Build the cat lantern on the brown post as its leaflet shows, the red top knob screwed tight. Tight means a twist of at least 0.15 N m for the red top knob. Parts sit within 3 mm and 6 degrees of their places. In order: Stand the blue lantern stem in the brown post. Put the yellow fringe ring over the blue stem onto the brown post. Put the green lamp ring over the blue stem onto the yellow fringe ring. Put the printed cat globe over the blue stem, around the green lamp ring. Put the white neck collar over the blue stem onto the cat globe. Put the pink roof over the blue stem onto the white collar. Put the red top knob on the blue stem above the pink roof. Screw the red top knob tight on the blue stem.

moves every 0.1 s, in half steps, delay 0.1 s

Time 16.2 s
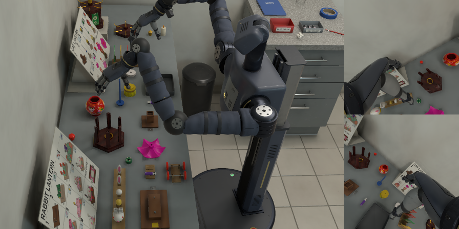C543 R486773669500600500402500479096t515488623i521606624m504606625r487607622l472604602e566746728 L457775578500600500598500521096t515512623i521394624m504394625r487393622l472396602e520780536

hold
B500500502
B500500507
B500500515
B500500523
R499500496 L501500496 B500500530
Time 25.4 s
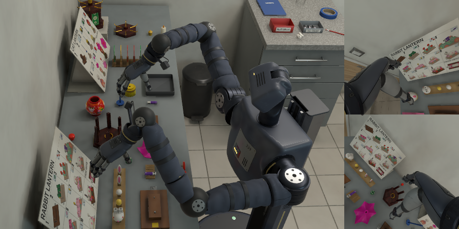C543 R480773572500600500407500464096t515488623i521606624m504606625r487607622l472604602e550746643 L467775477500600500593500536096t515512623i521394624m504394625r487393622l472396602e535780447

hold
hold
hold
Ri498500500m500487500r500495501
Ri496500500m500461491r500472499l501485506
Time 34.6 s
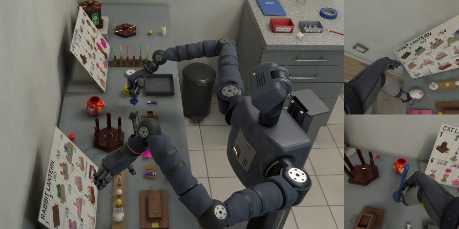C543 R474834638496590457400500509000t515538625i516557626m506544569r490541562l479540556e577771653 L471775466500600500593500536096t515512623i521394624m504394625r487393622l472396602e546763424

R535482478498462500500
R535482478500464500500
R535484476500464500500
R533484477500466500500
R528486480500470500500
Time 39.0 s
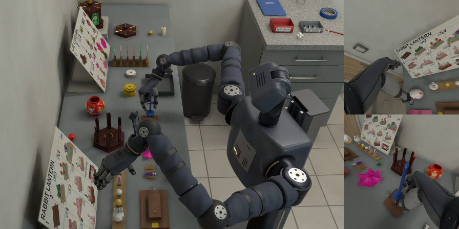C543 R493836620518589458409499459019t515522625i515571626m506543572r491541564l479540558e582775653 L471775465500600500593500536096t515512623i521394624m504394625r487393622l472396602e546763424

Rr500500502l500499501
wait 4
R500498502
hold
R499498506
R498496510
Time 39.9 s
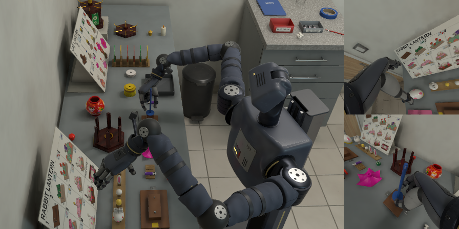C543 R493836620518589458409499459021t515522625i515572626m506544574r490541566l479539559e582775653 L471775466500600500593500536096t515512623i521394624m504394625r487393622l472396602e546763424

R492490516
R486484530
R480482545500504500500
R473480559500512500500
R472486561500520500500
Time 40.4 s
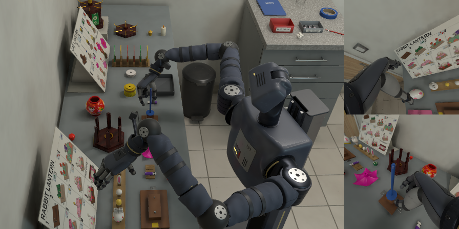C543 R490833627517589458408499460021t515522625i515572626m506544574r490541566l479539559e580776653 L471775465500600500593500536096t515512623i521394624m504394625r487393622l472396602e546763424

R478498554500528500500
R482504547500534500500
R482506545500536500500
R482506545500534500500
R482506545500534500500
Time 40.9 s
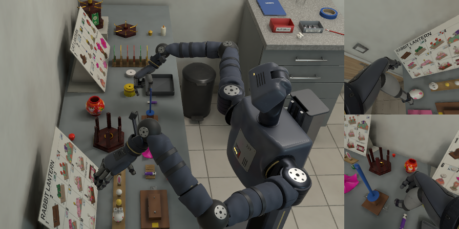C543 R484832642506589454401499485021t515522625i515572626m506544574r490541566l479539559e580775653 L471775465500600500593500536096t515512623i521394624m504394625r487393622l472396602e546763424

R480506545500536500500
R481506543500536500500
R483506543500536500500
R483506543500536500500
R481506543500534500500
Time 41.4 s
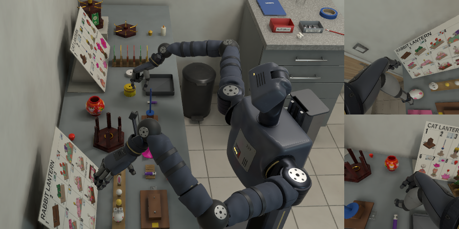C543 R478834654491588454402499519020t515522625i515572626m506544574r490541566l479539559e580773653 L471775465500600500593500536096t515512623i521394624m504394625r487393622l472396602e546763424

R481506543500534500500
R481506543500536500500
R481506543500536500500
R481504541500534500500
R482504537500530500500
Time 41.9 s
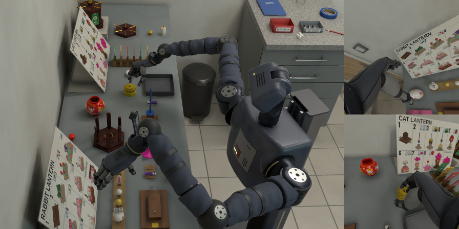C543 R472836666477588459413500550020t515522625i515572626m506544574r490541566l479539559e577767653 L471775466500600500593500536096t515512623i521394624m504394625r487393622l472396602e546763424

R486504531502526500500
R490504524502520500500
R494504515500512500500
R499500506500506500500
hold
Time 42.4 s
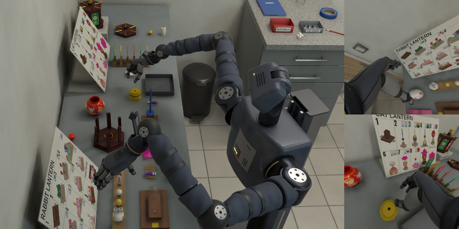C543 R468837674468588465426500567020t515522625i515572626m506544574r490541566l479539559e571762652 L471775465500600500593500536096t515512623i521394624m504394625r487393622l472396602e546763424

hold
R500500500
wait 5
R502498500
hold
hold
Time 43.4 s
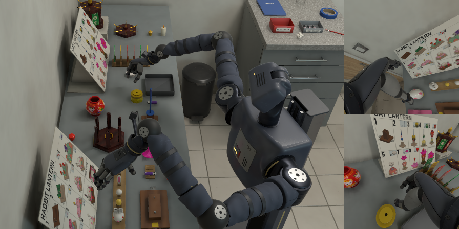C543 R468837674468588465426500567020t515522625i515572626m506544574r490541566l479539559e571761652 L471775466500600500593500536096t515512623i521394624m504394625r487393622l472396602e546763424

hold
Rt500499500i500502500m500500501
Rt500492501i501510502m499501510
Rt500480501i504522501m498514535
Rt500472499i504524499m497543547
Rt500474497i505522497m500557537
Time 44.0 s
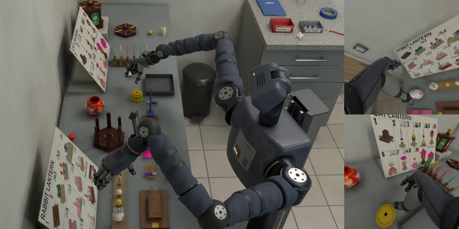C543 R468837674468588465426500568045t515509626i518588627m505549599r490541566l479539559e571761652 L471775466500600500593500536096t515512623i521394624m504394625r487393622l472396602e546763424

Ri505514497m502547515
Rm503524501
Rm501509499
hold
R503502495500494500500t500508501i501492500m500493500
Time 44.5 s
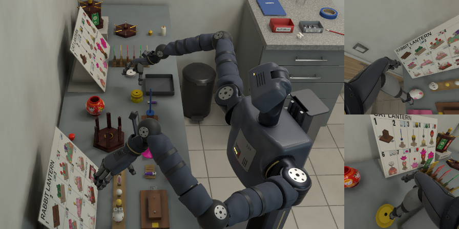C543 R468837674468588465426500568096t515488623i523604625m506606625r490541566l479539559e571761652 L471775466500600500593500536096t515512623i521394624m504394625r487393622l472396602e546763424

R508504484500484500500t500504501i500495501m500498500
R513508474500474500500t500509503i500495501m500493501r500500499l500500499
R517510467500468500500t500506500i500496499m500494500r500499500l501500500
R517512465500464500500t500505500i500497500m500495500
R518512463500462500500i500498499m500496500l500500501
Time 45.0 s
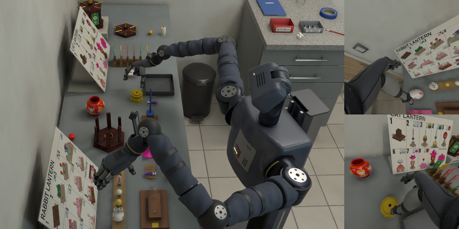C543 R472839668476588460414500551082t515498625i523595626m506597625r490540566l479539559e575768653 L471775466500600500593500536096t515512623i521394624m504394625r487393622l472396602e546763424

R517522465500464500500t500504500i500498500m500496500
R514538470500470500500t500511501i500494501m500493500r500500497l500500498
R509548480500480500500t500499500i501500500m500499500r500501500l501500500
R504546491t500496500i500502500m500502500
R500532498t500494499r500500501l500500501
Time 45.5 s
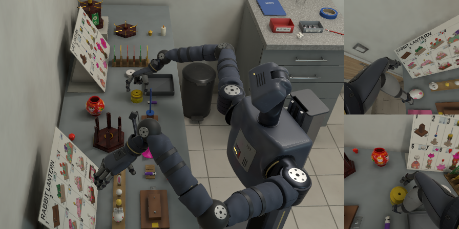C543 R476848660487588455404500527074t515503625i524592626m506592625r490540565l479539559e576778654 L471775466500600500593500536096t515512623i521394624m504394625r487393622l472396602e546763424

R500514500
R502502500
hold
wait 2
Rt500506500i500496500m500495500
hold
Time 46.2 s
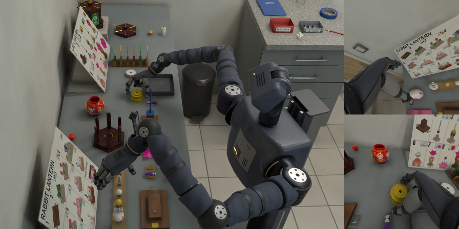C543 R476851660487588455404500527080t515499624i524594626m506594625r490540566l479539559e575780654 L471775466500600500593500536096t515512623i521394624m504394625r487393622l472396602e546763424

Rt500506500i500496500m500495500
Rt500505500i500496500m500495500
Rt500505500i500496500m500495500
Rt500505500i500496500m500495500
Rt500505500i500496500m500495500
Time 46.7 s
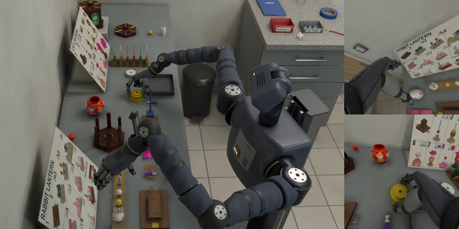C543 R476851660487588455404500527064t515508624i523588626m506586625r490540566l479539559e575780654 L471775466500600500593500536096t515512623i521394624m504394625r487393622l472396602e546763424

Rt500505500i500496500m500495500
Rt500504500i500496500m500495500
Rt500499500i500496500m501500500
Ri500495500m500501500
Rt500503500i500500499m500498500
Rt500511499i500498499m500494499r500500499l500500499
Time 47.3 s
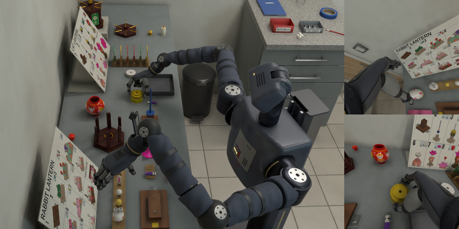C543 R476851660487588455404500527057t515510624i524581626m507582625r490540566l479539559e575780654 L471775466500600500593500536096t515512623i521394624m504394625r487393622l472396602e546763424

Rt501518498i500495499m500492498r500500497l501500497
Rt501519498i499493500m500491498
Rt501519498i499491500m500489498r500500497l501501497
R500488498500498500500r500500497l500500498
R501468494500496500500l500500498
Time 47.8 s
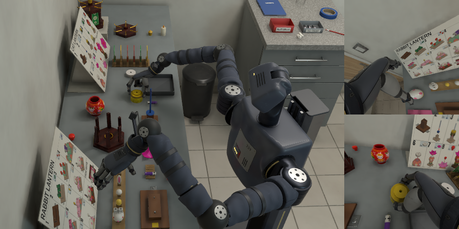C543 R476851660487588455404500527053t516513624i524581625m506581625r491540563l479539556e575780654 L471775466500600500593500536096t515512623i521394624m504394625r487393622l472396602e546763424

R505446487500490500500r500500497l500500498
R511430472500482500500
R517420459500474500500r499501497l500501498
R520416454500468498500
R521412450499466498500
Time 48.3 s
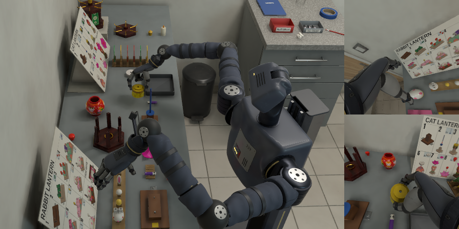C543 R478836655493589454401500514053t516513624i524580625m506581625r490540559l479540553e580776654 L471775466500600500593500536096t515512623i521394624m504394625r487393622l472396602e546763424

R522412448498464500500r500501499l500501499
R522412446498464500500
R522410446498464500500
R519414449498466500500r500501499l500501499
R517420451498468500500
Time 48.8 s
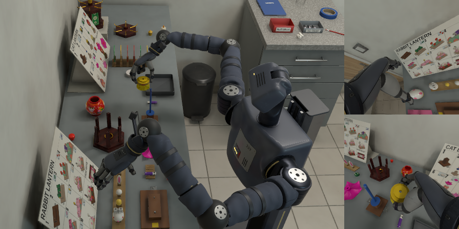C543 R485812641509589455402500482053t516513624i524580625m506581625r490541557l478541552e581772653 L471775466500600500593500536096t515512623i521394624m504394625r487393622l472396602e546763424

R515434458498472500500
R512450470498478500500
R509468482498486500500
R504486491
hold
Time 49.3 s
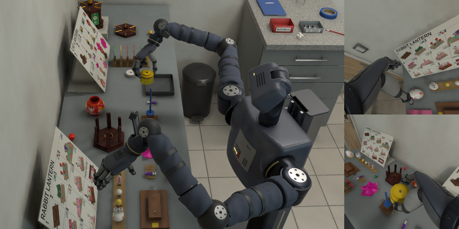C543 R489796631519588457408500460053t516513624i524580625m506581625r490542556l478542551e577771653 L471775465500600500593500536096t515512623i521394624m504394625r487393622l472396602e546763424

hold
hold
hold
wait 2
R510498476504500501500
R520498454505500503500
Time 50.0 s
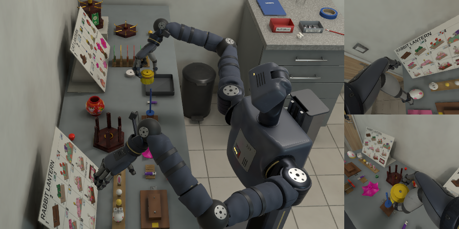C543 R489796629519589458408500460053t516513624i524580625m506581625r490542556l478542551e578771653 L471775466500600500593500536096t515512623i521394624m504394625r487393622l472396602e546763424

R526510447505500503500
R523524450503500503500
R514540470
R504548491
R500540500500500500500
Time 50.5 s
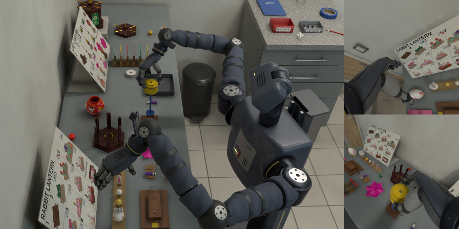C543 R494802619517590460408500460053t516513624i524580625m506581625r490542556l478542551e585771653 L471775465500600500593500536096t515512623i521394624m504394625r487393622l472396602e546763424

R500526502
R500516500
R500512498
R500508500
hold
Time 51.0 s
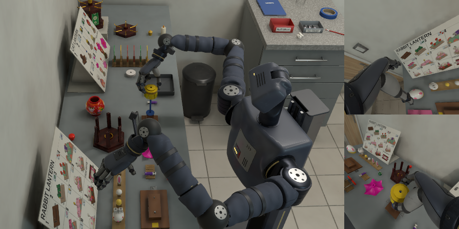C543 R494808619517590460408500460053t516513624i524580625m506581625r490542556l478542551e586772653 L471775465500600500593500536096t515512623i521394624m504394625r487393622l472396602e546763424

hold
hold
R500518498
R500540498
R500560500
R502572500
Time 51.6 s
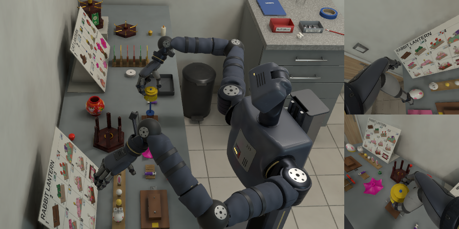C543 R494813619517590460408500460053t516513624i524580625m506581625r490542556l478542551e586772653 L471775465500600500593500536096t515512623i521394624m504394625r487393622l472396602e546763424

R502580499
R500580498
R500576500
R500568500
R500554500
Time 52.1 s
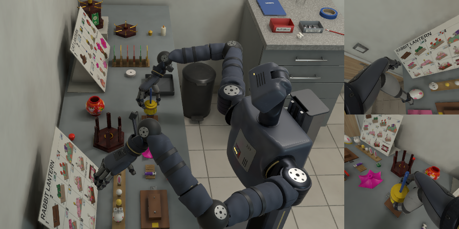C543 R494834619517590460408500460053t516513624i524580625m506581625r490542556l478542551e584775653 L471775465500600500593500536096t515512623i521394624m504394625r487393622l472396602e546763424

R500540500
R500526500
R502516500
R500508500
hold
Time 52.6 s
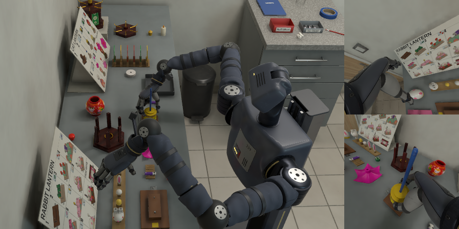C543 R494844619517590460408500460053t516513624i524580625m506581625r490542556l478542551e582777653 L471775465500600500593500536096t515512623i521394624m504394625r487393622l472396602e546763424

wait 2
Rt500510499i500496500m500495499
Rt501500500i500499500m500499500
Rt500498500i500501500m500501500
Rt500498500i500503500m500503500
Rt500497500i500504500m500504500
Rt500493500i500508500m500508500r500499502l500499501
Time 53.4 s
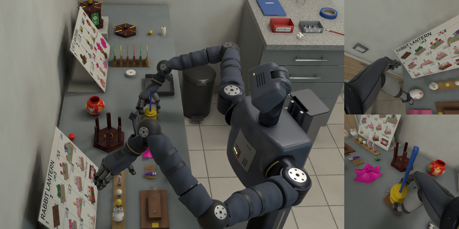C543 R494844619517590460408500460057t516510624i524582626m506582625r490542556l478542551e582777653 L471775465500600500593500536096t515512623i521394624m504394625r487393622l472396602e546763424

Rt499489500i500511500m500511500l501498505
Rr500499506l500499503
Rt499496500m500504500r500499504l501499505
Rt500499500l501499504
R500498500r500500502
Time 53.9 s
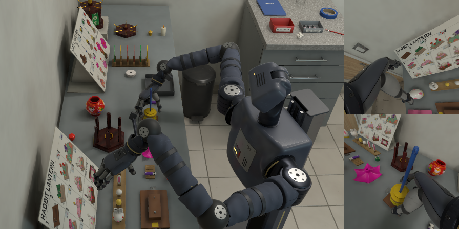C543 R494844619517590460408500460080t515499624i524594626m506594625r490540561l478540555e582777653 L471775466500600500593500536096t515512623i521394624m504394625r487393622l472396602e546763424

Rr500500502l500499502
R502494500r500500502
R502492499r500500502l500500501
R499482504r500500502
R495466513
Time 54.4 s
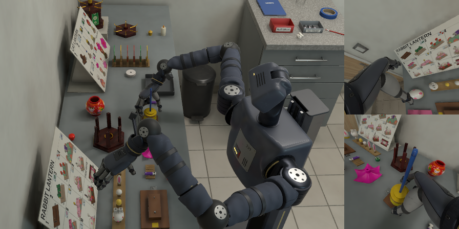C543 R494843619517590460408500460080t515499625i524594626m506594625r490540564l479539559e582776653 L471775466500600500593500536096t515512623i521394624m504394625r487393622l472396602e546763424

R486452531
R476446554500502500500
R476432554500506500500
R485410533502512500500
R497394514502518500500e521484497
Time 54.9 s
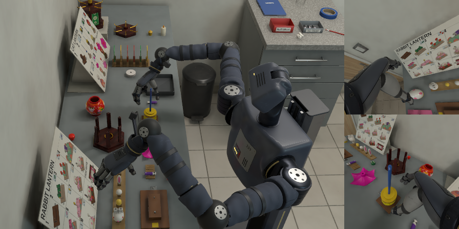C543 R490830629516590460408499462080t515499625i524594626m506594625r490540566l479539559e581775653 L471775466500600500593500536096t515512623i521394624m504394625r487393622l472396602e546763424

R501386502502520500500e521486497
R502388492502520500500e517476496
R499392481502520500500e511474497
R492410457502522500500e507470496
R488436427502524500500e499468496
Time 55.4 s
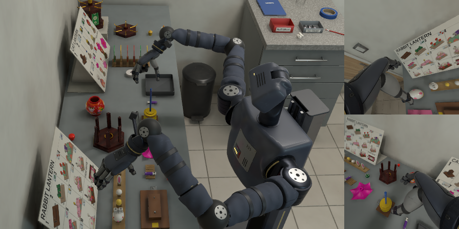C543 R489800629508591460402500479080t515499625i524594626m506594625r490540566l479539559e586770653 L471775466500600500593500536096t515512623i521394624m504394625r487393622l472396602e546763424

R485464403500522498500
R482484392500520500500
R481498390500520500500
R481502388500520500500
R482512390500520500500
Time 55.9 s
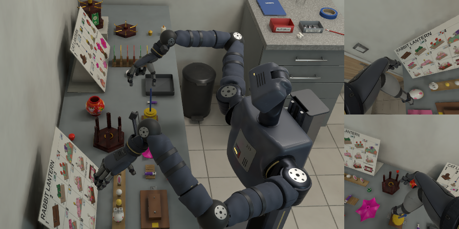C543 R484791604500592461400500500080t515499625i524594626m506594625r490540566l479539559e582761652 L471775465500600500593500536096t515512623i521394624m504394625r487393622l472396602e546763424

R483528395502522500500e426496500
R484550409502522500500
R486574426500522500500
R490592442500522500500
R493600453500520500500
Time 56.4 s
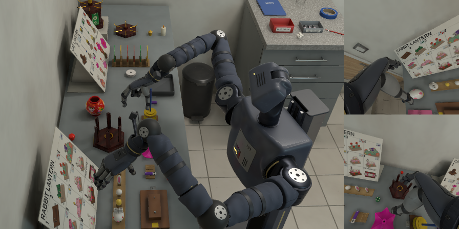C543 R480802578493593463402500519080t515499625i524594626m506594625r490540566l479539559e563761651 L471775465500600500593500536096t515512623i521394624m504394625r487393622l472396602e546763424

R494602457500520500500
R494602457502520500500
R492598459502520500500
R493594463502518500500
R496580468502514499500
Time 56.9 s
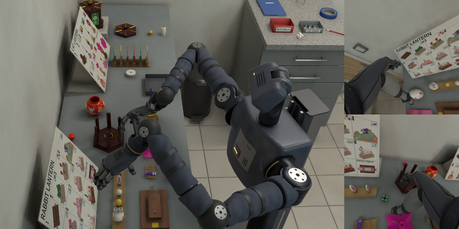C543 R477829566487593466407500537080t515499625i524594626m506594625r490540566l479539559e542777647 L471775465500600500593500536096t515512623i521394624m504394625r487393622l472396602e546763424

R498560475502512499500
R498538483502508500500
R500516494
hold
hold
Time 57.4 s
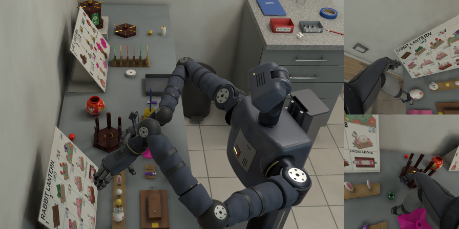C543 R476843560484594468411500545080t515499625i524594626m506594625r490540566l479539559e533791641 L471775465500600500593500536096t515512623i521394624m504394625r487393622l472396602e546763424

R500500500
hold
hold
hold
R495516488t500508500i500493500m500492500
R487532476t500511500i500489500m500488500
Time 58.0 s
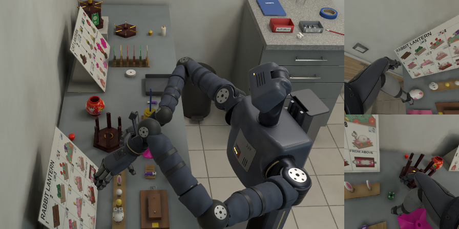C543 R476843561484594469411500545080t515499625i524594626m506594625r490540566l479539559e533791641 L471775465500600500593500536096t515512623i521394624m504394625r487393622l472396602e546763424

R488544474498500500500t500511500i500489500m500488500
R490546481t500510500i500490500m500494500
R494538490t500503500i500496500m500495500
R499528496t500503500i500496500m500496500
R500514498t500503500
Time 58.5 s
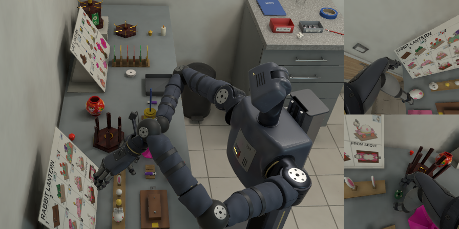C543 R474854555485593468411501545052t515513625i524580626m506581626r490540566l479539559e530800636 L471775465500600500593500536096t515512623i521394624m504394625r487393622l472396602e546763424

Rt500501500
Rt500507499i499495499m500495499r500500499l500500499
Rt501513498i499493499m500493498r500500497l500500497
Rt499500500i500501500m499500500r500500501l500500501
Rt499496501m500503501
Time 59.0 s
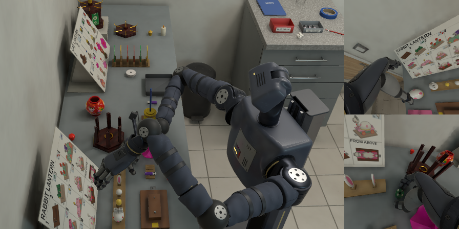C543 R474856555484593468411501545038t516521624i523574625m506574624r490540564l479539558e530801636 L471775465500600500593500536096t515512623i521394624m504394625r487393622l472396602e546763424

Rm500504501r500500502l500500502
Rm500503501
R498500501t500499500m500503501
hold
R498502501
